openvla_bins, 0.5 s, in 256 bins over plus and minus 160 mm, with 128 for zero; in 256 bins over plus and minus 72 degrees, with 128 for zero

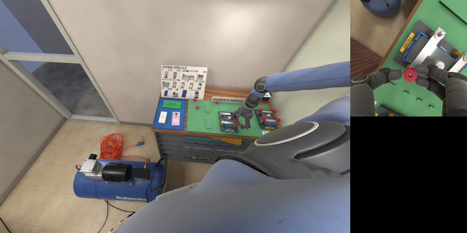R 477 52 983, 1 61 79, -43 -71 56, 27, tips 0 -25 158, 15 21 159, -15 26 160. Base. Head -28 52. Camera 878, 0 -61 -79

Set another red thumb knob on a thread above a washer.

115 109 119 128 118 116 56 128 126 129 128 131 129 128 130 128 128 128 128 128 128
